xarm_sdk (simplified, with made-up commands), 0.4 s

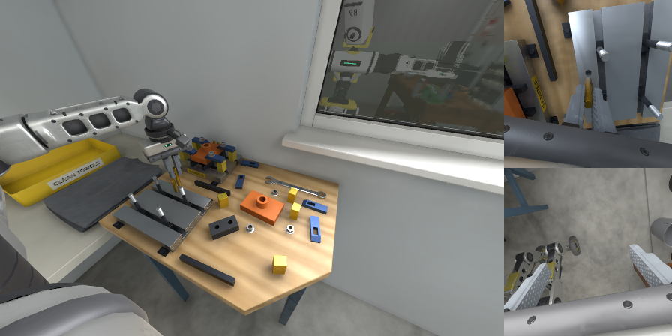R 269 -419 206, 0 0 -100, -7 -100 0, 110. L 382 430 124, -1 0 -100, -94 34 1, 11. Base. Camera 118 37 457, 71 34 -61, 43 -90 0
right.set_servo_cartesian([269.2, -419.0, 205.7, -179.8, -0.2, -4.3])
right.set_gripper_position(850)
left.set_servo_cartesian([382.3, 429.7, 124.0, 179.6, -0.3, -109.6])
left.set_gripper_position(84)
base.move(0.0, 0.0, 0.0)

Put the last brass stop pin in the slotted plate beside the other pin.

right.set_servo_cartesian([269.2, -419.1, 205.6, -179.8, -0.2, -4.3])
left.set_servo_cartesian([382.1, 430.1, 106.1, 179.7, 0.0, -109.6])
left.set_gripper_position(0)
base.move(-0.2, 0.0, 0.0)
